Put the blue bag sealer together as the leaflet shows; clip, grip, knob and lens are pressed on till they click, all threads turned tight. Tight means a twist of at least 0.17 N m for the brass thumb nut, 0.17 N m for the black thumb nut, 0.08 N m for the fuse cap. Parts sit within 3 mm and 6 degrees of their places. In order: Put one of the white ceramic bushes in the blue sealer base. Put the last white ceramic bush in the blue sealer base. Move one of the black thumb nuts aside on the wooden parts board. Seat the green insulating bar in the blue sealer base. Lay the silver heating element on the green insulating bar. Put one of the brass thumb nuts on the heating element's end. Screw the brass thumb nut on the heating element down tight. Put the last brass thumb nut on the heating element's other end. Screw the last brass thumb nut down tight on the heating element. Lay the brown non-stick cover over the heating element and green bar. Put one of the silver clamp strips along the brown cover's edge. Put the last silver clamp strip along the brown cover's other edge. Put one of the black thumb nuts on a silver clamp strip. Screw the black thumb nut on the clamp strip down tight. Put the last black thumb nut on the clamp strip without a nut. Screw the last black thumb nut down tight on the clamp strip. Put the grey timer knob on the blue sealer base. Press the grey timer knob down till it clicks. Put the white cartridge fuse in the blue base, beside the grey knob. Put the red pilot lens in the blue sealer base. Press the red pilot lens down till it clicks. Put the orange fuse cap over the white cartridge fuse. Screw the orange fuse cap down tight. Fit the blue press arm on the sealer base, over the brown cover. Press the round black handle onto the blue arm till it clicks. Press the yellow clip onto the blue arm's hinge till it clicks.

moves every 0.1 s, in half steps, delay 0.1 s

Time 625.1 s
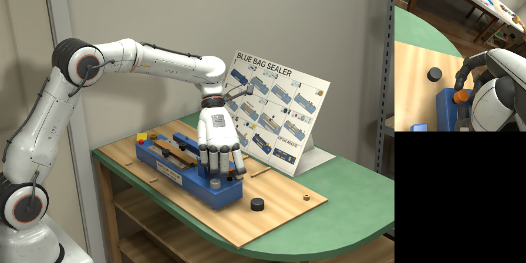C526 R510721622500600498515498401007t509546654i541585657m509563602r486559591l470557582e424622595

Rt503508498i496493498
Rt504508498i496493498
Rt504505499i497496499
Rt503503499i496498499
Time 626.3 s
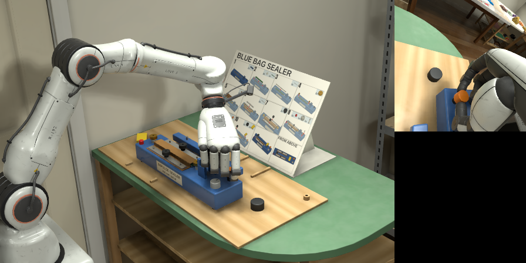C526 R510721621499600498515498401007t520546654i527586657m509563602r486559591l470557582e424622595

Rt504498500i499502499
Rt503495500i500505500
hold
hold
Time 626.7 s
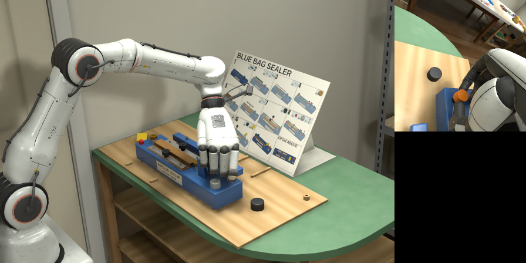C526 R510721621500600498515498401013t524543654i525590656m509563602r486559591l470557582e424622595

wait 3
Rm500499502r500499501l500499501
Rt500501501i499501500m500499504r500499502l500499502
hold
R499500499500494500500r500499502l501500502
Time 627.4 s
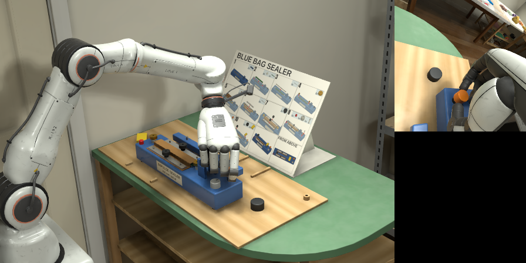C526 R510721621500600498515498401015t524541654i525591657m509562605r486558592l469556583e424622595

R499502499500480500500
R499502499501476499500
R497498497501486499500
hold
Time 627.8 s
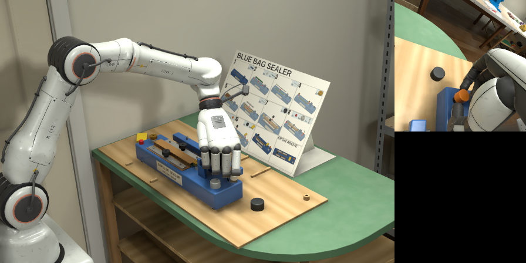C526 R510721621500600498526498403014t524542655i524592657m509562605r486557594l470556585e421620594

R499498499
hold
Rt500505500i501495500
hold
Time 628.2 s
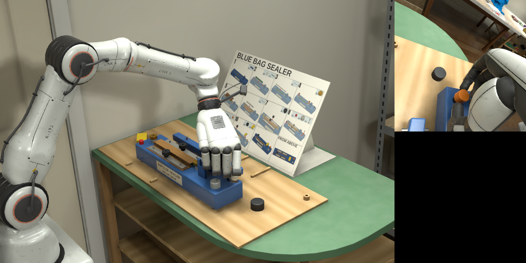C526 R510721621500600498527498404014t524542655i524592657m509562605r486557594l470556585e421620593

Ri500495500
Rt500498500i500499500
Rt501503498i501495498m500500498r500500498l500500498
Rt501509496i502490495m500499495r500500496l500500496
Rt501514494i502486493r500500496l501500496
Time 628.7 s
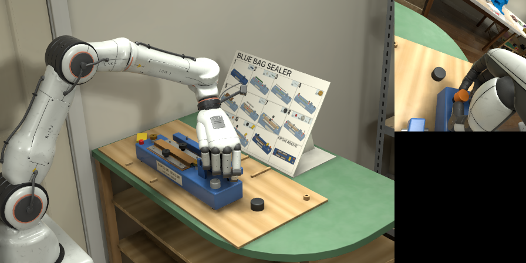C526 R510721621500600498527498404009t525545654i525587657m509562604r486557593l470556584e421620593

Rm500500495r500500496l501501496
Rt502514495i503486494m500500495r500500496l501501496
Rr500501496
Rm500500496r500501496l500501497
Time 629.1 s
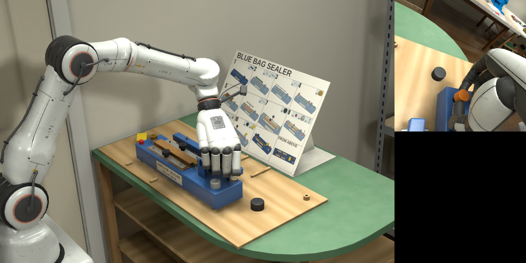C526 R510721621500600498527498404006t524546654i526586656m509562597r486557587l470557578e421620593

Rm500500496r500501496l500501497
hold
R499498499500504500500m500501496r499501497l500501497
R499498499500512500500
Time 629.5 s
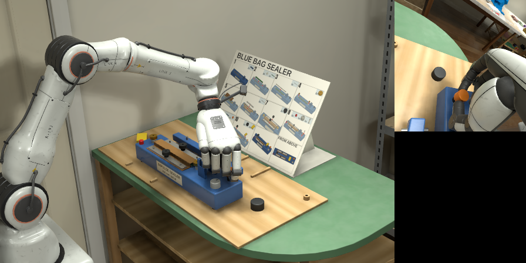C526 R510721621500600498527498404006t524546654i526586656m509562593r486558583l470558575e421620593

R500498500500518500500t502514494m500501497r499502498l500501498
R500498500500520500500
R499498499500520500500
R499498499501520501500i501486493m500501500r500502499
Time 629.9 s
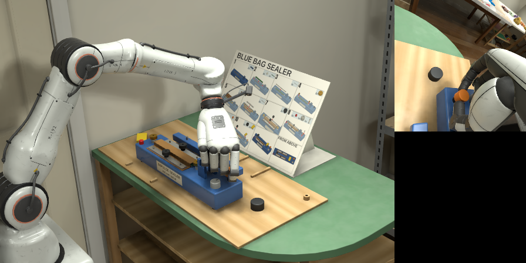C526 R510721621500600498514498401007t523546654i526586656m509563589r486559580l469559573e423622595

R499498499501520501500
R499498499500520500500
R499500499500520500500
R500498500500520500500
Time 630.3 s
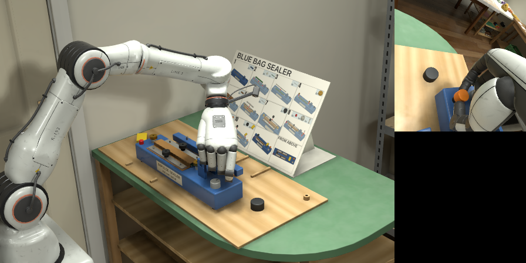C526 R510721622500600498499498400007t522546654i525585656m509564589r486561580l469559573e427624596

R500498500500520500500
R499500499500520500500t505514494i502487494
R497498500501520501500
R499498499501520501500
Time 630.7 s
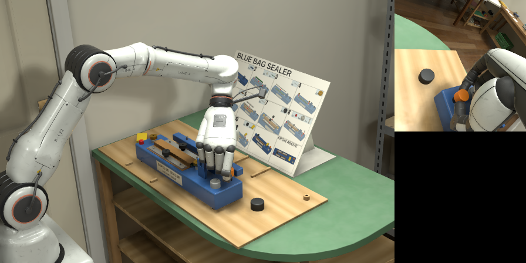C526 R510721622499600498483498402006t522547654i525585656m509564589r486561580l469559573e431628598

R500498500500516500500
R500498500500508500500
hold
Rt506513494
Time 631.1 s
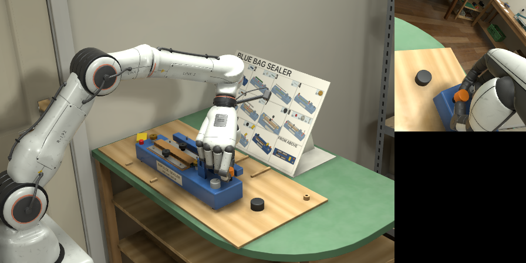C526 R510721622499600498476498403006t522547654i525585656m509564589r486561580l469559573e433630599

R499498499
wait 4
Rt506511495i502490495
Rt503505498i501496498
Rt500499500i500500501
Ri500501500
Rt500498500i500501500
Rt500498500i499502499
Rt500496500i499505500m500500501r500500501l500500501
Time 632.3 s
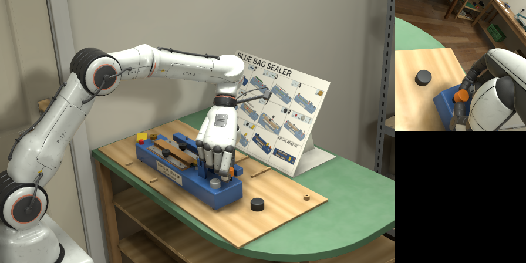C526 R510721622499600498476498403010t522544654i525588656m509564589r486561580l469559573e433630599

Rt501496500i499505500m500499507r500498506l500500504
Rt502498500m500497510r500498505l500499505
Rm500498511r500498509l501497508
Rm499500508r500498507
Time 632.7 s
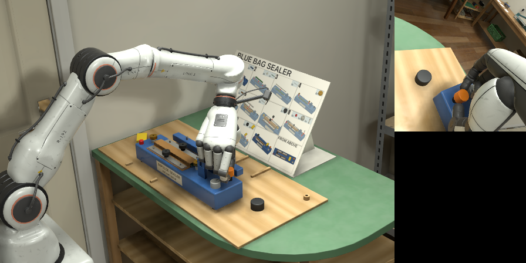C526 R510721622499600498476498403015t523541654i524592656m509561598r486559585l469558577e433630599

Rm499501505r500499507l501499503
Rr500500503l501500502
Rm500500502r500500502l501500502
hold
Rl500499502
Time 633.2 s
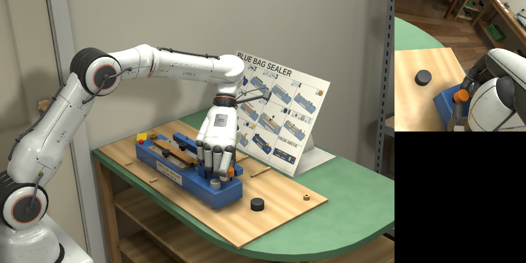C526 R510721622499600498476498403015t524541654i524593656m509561605r486557593l470556583e433630599

R499492499
R499484499
R499474499
R499466499
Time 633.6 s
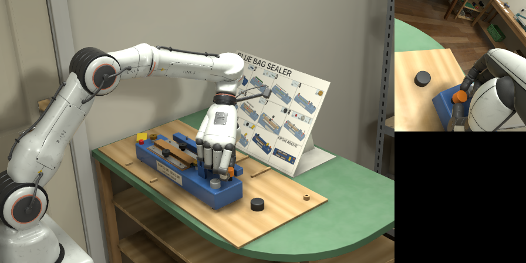C526 R510718622499600498476498403015t524541654i524593656m509561605r486557594l469555585e432629598

R499462499
R499464499
R499476499
R499490499
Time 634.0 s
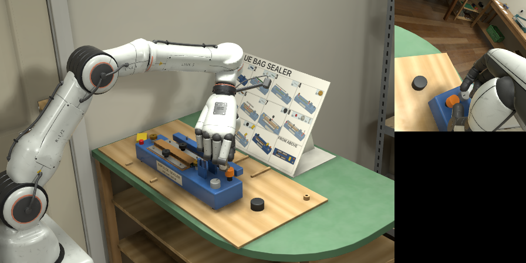C526 R510712622499600499476498403015t524541654i524593656m509561605r486557594l469555585e431628597

R499498499
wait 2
Rt501497504i500504506m500500504
Rt501485515i498518517m499502522
Rt500466522i504538521m498527554
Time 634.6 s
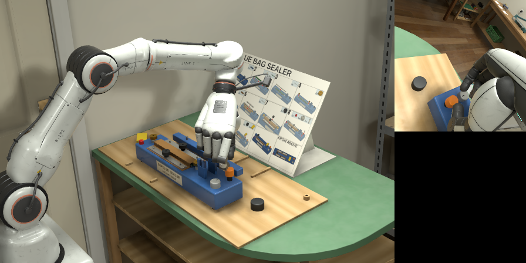C526 R510711622499600498476498403016t524540655i524594658m509561606r486557594l469555585e431628597

Rt501452516i505545513m497561565
Rt498460505i506531503m499575546
Rt497478498i507514498m502552517
Ri505505499m503531500
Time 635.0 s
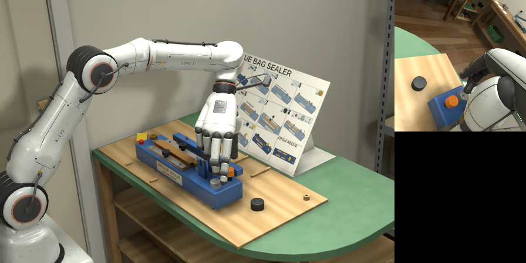C526 R510711622499600498476498403128t524488676i529645678m506629680r486557594l469555585e431628597

hold
hold
hold
R499490499t500509501i501496500m500496500
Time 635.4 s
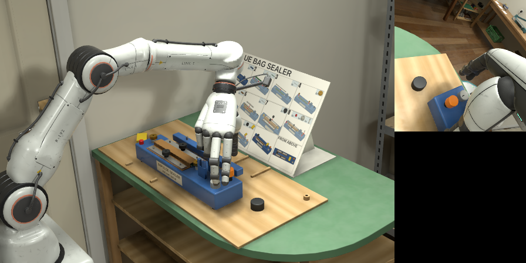C526 R510711622499600498476498403136t521484675i533647678m509649678r486557594l469555585e431628597

R499482499500498500500t500514501i501491500m500490500
R497480503500492500500t500516501i500490500m500487500
R496486510500484500500t500514500m500488500
R494490517501474499500t500514500i500492499m500488500
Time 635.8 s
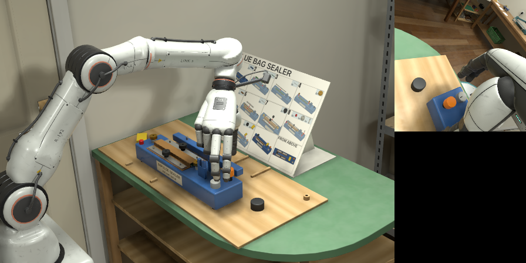C526 R510708622499600498478498402119t522498676i534637679m509639678r486557594l469555585e430627597

R492494521503464500500t500514500i500489500m500488500
R491498528503454500500t500514500i500489500m500488500
R491498531501448499500t500512500i500488500m500488500
R488498534503446500500t500510500i500489500m500488500
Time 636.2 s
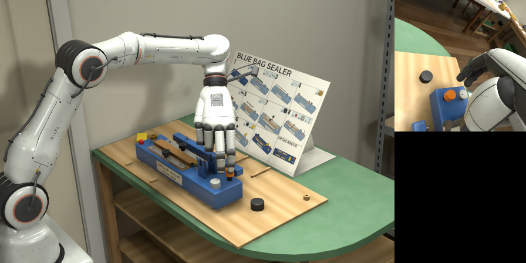C526 R509708627499600499504499400087t522516676i533625678m509624678r486557594l469555585e424623597

R489496535504444499500t500508500i500488500m500488500
R491498534504444499500t500508500i500488500m500488500
R489496532503446500500t500508500i500488500m500488500
R491498534503446500500t500508500i500488500m500488500
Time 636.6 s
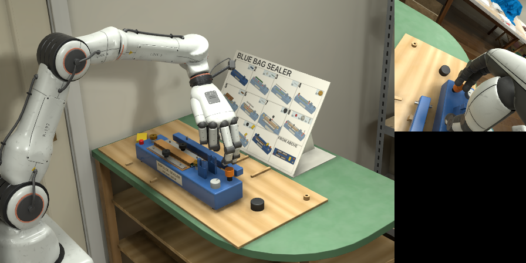C526 R506708636498600501550502413057t522529676i533608678m509606678r486557594l469555585e413616592

R491498534504444502500t500508500i500488500m500490500
R491496534504444502500t500507500i500494500m500495500
R491496534504446502500t500502500i500496500m500497500
R489496535504444502500t500498500i500499500m501500500
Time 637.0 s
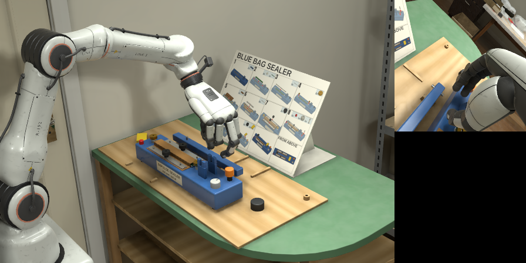C526 R504708644496600501581504441036t522538677i533595678m509595678r486557594l469555585e407612588

R491498534503444500500t500504499i500496499m500497499r500500499l501500499
R491496534503444500500t500501500i500499500m500499500r500500501l501500500
R491498534504444502500t500505499i500497499m500498499r500500499l500500499
R491496534503444503500t501512497i499494498m500494498r500501496l500501497
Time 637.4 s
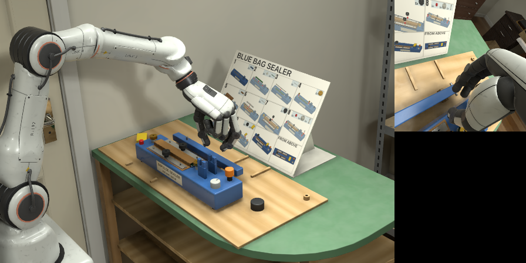C526 R502708651494600500597506475032t522539676i533592678m509593677r486557593l470555584e404611584

R492496532503444503500t500501500i500499500m500499500r499500500l500501500
R491496534503444503500t500504499i500499500m500498500r500500499l501500499
R491498534503446503500t499493502i501505501m500504502r500500503l500500502
R492498532503448503500r500500502
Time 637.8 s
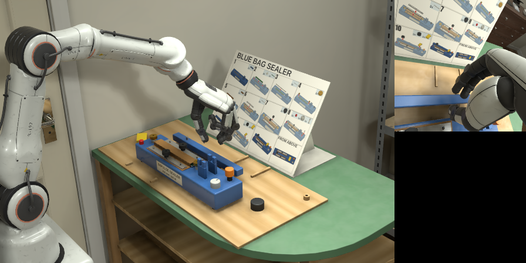C526 R500708659492600497598509517025t522544675i533590677m509590677r486557592l470556583e403610582

R494500531503448503500m500503501
R495504527501456501500
R495510521501466501500
R495522513503478503500
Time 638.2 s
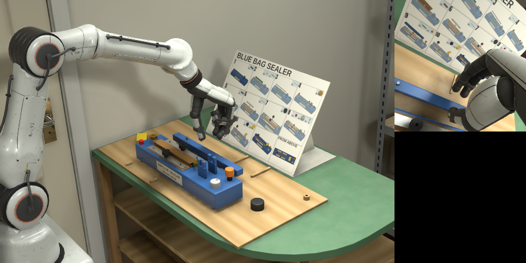C526 R498709667492599493583510554033t521540676i534594678m509593678r486557594l469556584e405611583

R498532504504488502500
R499530499503496500500
R499518499
R499506499
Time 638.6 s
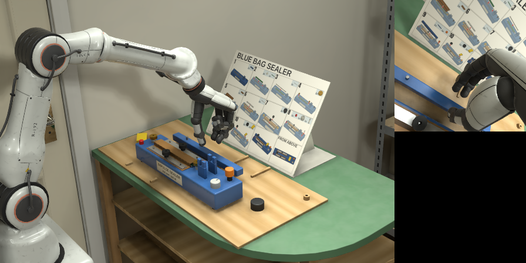C526 R498714668492599493578510561033t521540676i534594678m509594678r486557594l469556584e407611584

hold
hold
hold
R500516497
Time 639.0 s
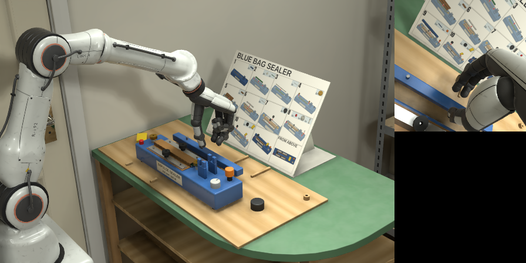C526 R498715668492599493579510561033t521540676i534594678m509594678r486557594l469556584e407611584

R500532497
R500538497
R499530499
R499520499
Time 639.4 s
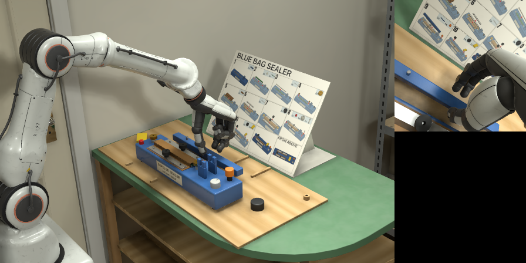C526 R498722668492599493579510561033t521540676i534594678m509594678r486557594l469556584e409612586

R499514499
R499510496
R499508496
R499502499
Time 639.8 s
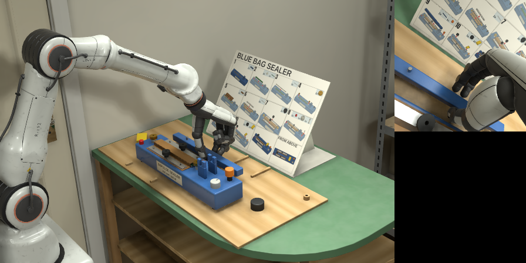C526 R498725668492599493579510561033t521540676i534594678m509594678r486557594l469556584e410613587

hold
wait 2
Rt500505500i500496500m500495500
hold
Rt500505500i500496500m500495500
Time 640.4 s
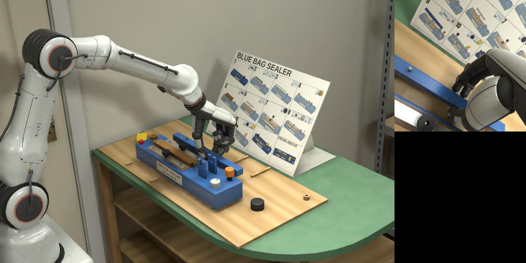C526 R498726668492599493579510561031t521541676i534593678m509592678r486557594l469556584e410613587

Rt500499500i500496500m500495500
Rm500499500
Ri500496500
Ri500496500
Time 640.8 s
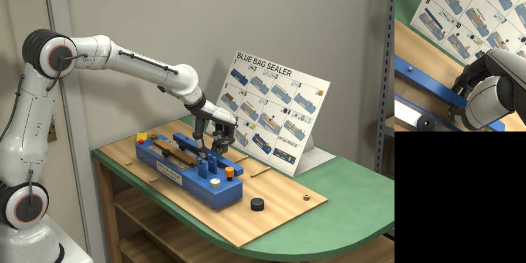C526 R498726668492599493579510561025t521541677i534588678m509588679r486557594l469556584e410613587

Rt500506499i499499500m500497499r500500499
Rt501516496i498495498m500492497r500500496l501500497
Rt502526492i498491496m499488495l501501496
Rt503527491i498488495m499487494r500500496
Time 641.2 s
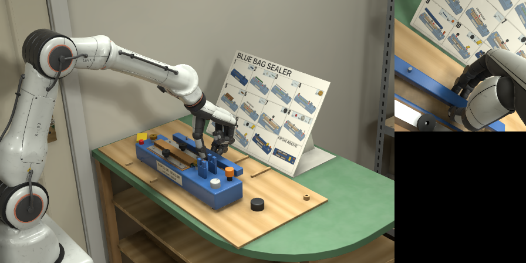C526 R498726668492599493579510561022t521543676i533586678m509586678r486557592l470556583e410613587

Rr500500496l501501496
Rr500500496
Rm499487495r500501496l501501497
Rr500501496l500501497
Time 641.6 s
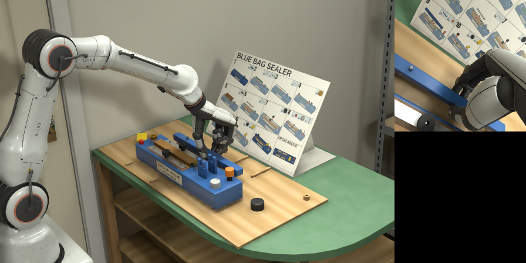C526 R498726668492599493579510561020t521544676i533586677m509586677r486557587l470557578e410613587

R500494497
R500488497r500501496l500501497
R499474499
R499456499t502525492r499501497l500501497
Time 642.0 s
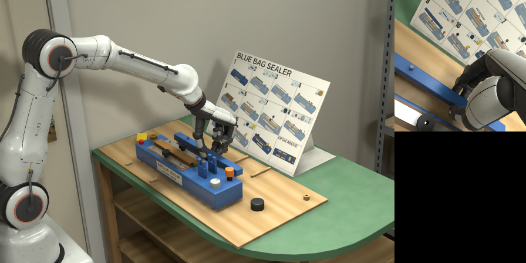C526 R498725668492599493579510561020t521545676i533586677m508586678r486558583l469559575e410613587

R497442497
R492430494r499502498
R480428488
R465432478
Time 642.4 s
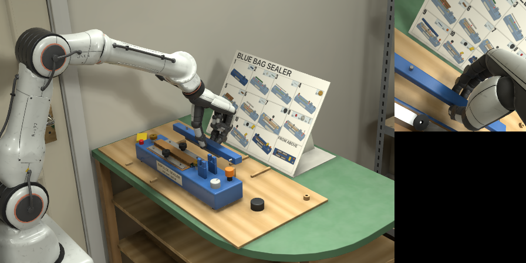C526 R497712667493600494579510561020t521545676i533586677m508586678r485560580l469560572e404610582

R448446466
R435456457
R433474459
R440488463
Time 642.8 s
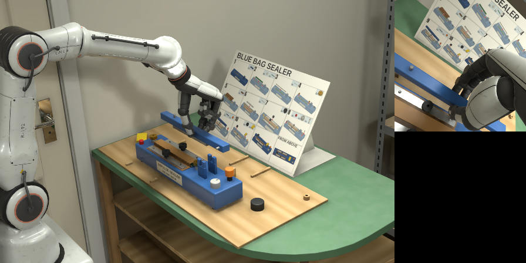C526 R487702661493600494579509561020t521545676i533586677m508586678r485560579l469560572e395607574

R458496474
R476498484
R490502493
R497510497
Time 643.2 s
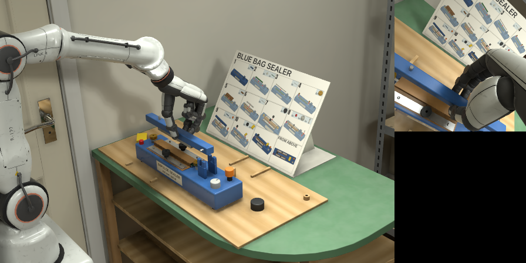C526 R478701655493600494579509561020t521545676i533586677m508586678r485560579l469560572e387606567

R499510499500500503500
hold
R500498497
hold
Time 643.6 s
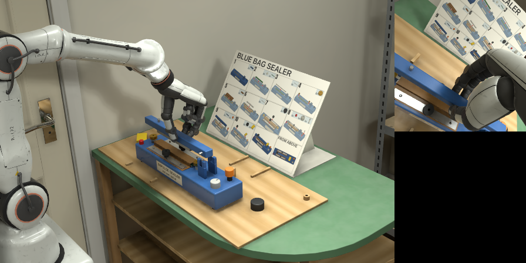C526 R477703655492599493579511561020t521545676i533586677m508586678r485560579l469560572e388606567

hold
R499502499503498497500t501525492i499487496r500501500
R496504498504496496500
R497504497
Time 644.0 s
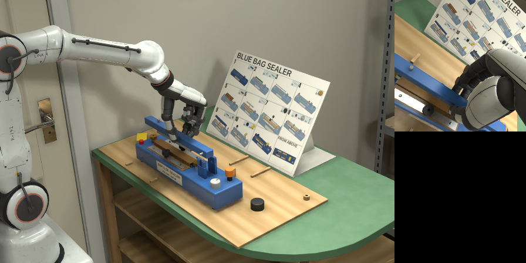C526 R477704655494600495578508562020t521544676i534586677m508586678r486561579l469560572e387606567

R499502499
hold
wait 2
R499498499
R499502499
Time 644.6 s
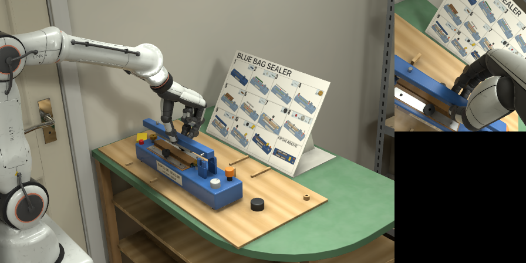C526 R477705655494600495578508562020t521544676i534586677m508586678r486561580l469560572e387606567

R500504497
R500504497
hold
R499500499
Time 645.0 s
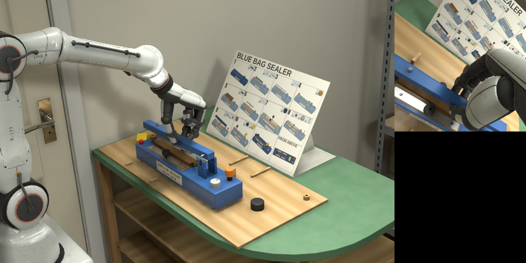C526 R477706655494600495578508562020t521544676i534586677m508586678r486561580l469560572e387606567

hold
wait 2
R499498499
R499502499
R500504497m500486494
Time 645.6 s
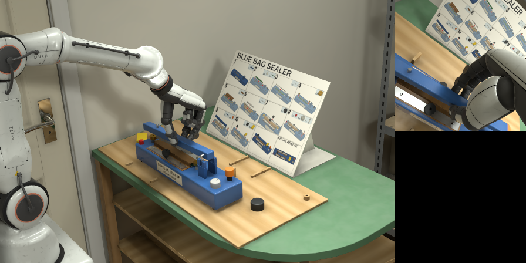C526 R477706655494600495578508562020t521544676i534586677m508586678r486561580l469560572e387606567

R500508497
R500508500503500500500
R500510500
R499496499
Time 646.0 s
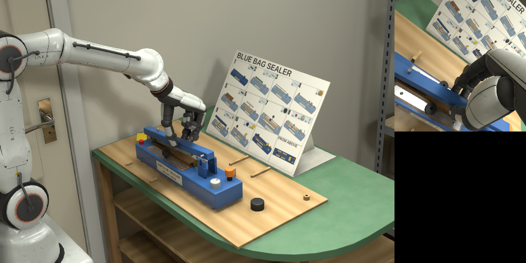C526 R477708655494600496578507562020t521544676i534585677m509585677r486561580l469560572e388606568

R499496499
hold
hold
hold
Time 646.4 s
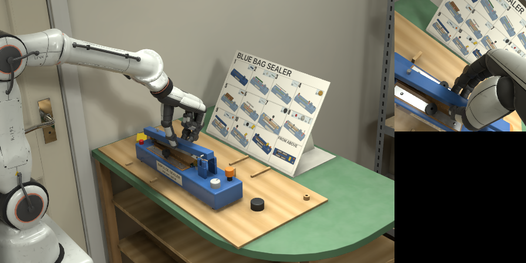C526 R477708655494600496578507562020t521544676i534585677m509585677r486561580l469560572e388606567

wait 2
R500492497
R500484497
R499474499
R499472499
R500480500
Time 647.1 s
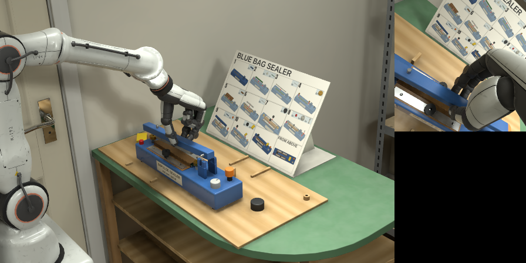C526 R477705655494600496578507562020t521544676i534585677m509586678r486561580l469560572e387606567

hold
hold
hold
R500496494508502503500
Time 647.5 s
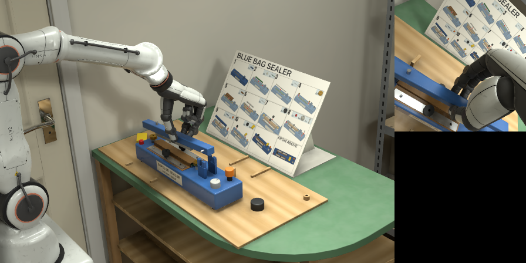C526 R477703655494600496578507563020t521544676i534585677m509586678r486561580l469560572e387606566

R503496492515506505500
hold
R500496497
hold
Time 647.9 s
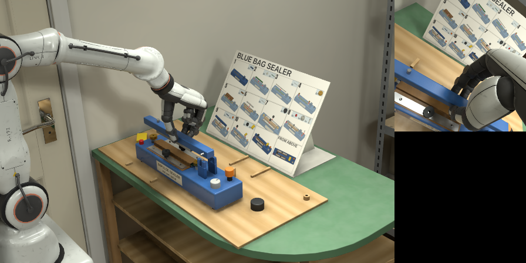C526 R478703655492600503579505561020t521544676i534585677m509586678r486561580l469560572e385605565

hold
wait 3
R499500499t503526492
R499504499
R499506499
